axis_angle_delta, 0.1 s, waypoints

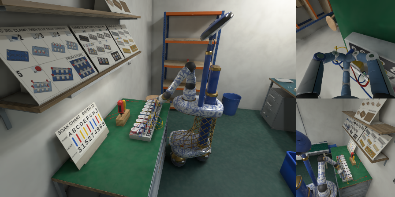R 358 156 76, 39 -69 -61, 63 68 -37, 0, tips 0 -8 134, 6 4 130, -7 7 134. Base. Camera 78 1663 837, 24 -87 -43, -96 -27 0

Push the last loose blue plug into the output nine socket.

position: -0.1 0.1 -0.2; rotation: 0.87 0.49 0.00 6.0; gripper: 0.0; thumb: 0.0 0.9 -0.6; index: -0.5 -0.3 -0.4; middle: 1.1 -0.9 -0.9
base: 0.0 0.0 0.0
